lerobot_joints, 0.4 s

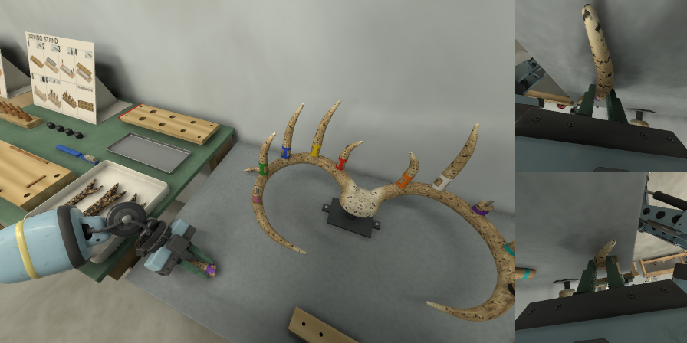R joints 106 141 -130 117 -42 53 -123, 89 -450 28, 41 62 -67, -84 54 -1, 18. L joints 81 54 -81 109 -70 54 -73, 382 126 20, -24 -71 -67, 95 -32 0, 21. Torso joints 394. Base. Head 0 46. Camera 199 0 539, 70 0 -72, 0 -100 0
{"right_j1.pos": 106.1, "right_j2.pos": 141.3, "right_j3.pos": -130.3, "right_j4.pos": 117.0, "right_j5.pos": -41.6, "right_j6.pos": 53.4, "right_j7.pos": -123.4, "right_grip.pos": 17, "left_j1.pos": 81.4, "left_j2.pos": 54.2, "left_j3.pos": -80.9, "left_j4.pos": 109.1, "left_j5.pos": -70.0, "left_j6.pos": 54.1, "left_j7.pos": -73.3, "left_grip.pos": 19, "t1.pos": 393.7, "forward.pos": 0.0, "left.pos": 0.0, "turn_left.pos": 0.0, "pan.pos": -0.1, "tilt.pos": 45.7}

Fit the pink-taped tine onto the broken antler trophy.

{"right_j1.pos": 93.3, "right_j2.pos": 140.3, "right_j3.pos": -109.2, "right_j4.pos": 128.2, "right_j5.pos": -43.8, "right_j6.pos": 55.8, "right_j7.pos": -115.4, "right_grip.pos": 1, "left_j1.pos": 85.6, "left_j2.pos": 55.6, "left_j3.pos": -79.9, "left_j4.pos": 113.5, "left_j5.pos": -71.7, "left_j6.pos": 57.0, "left_j7.pos": -67.5, "left_grip.pos": 1, "t1.pos": 393.8, "forward.pos": -0.1, "left.pos": 0.1, "turn_left.pos": 0.0, "pan.pos": -0.1, "tilt.pos": 45.7}
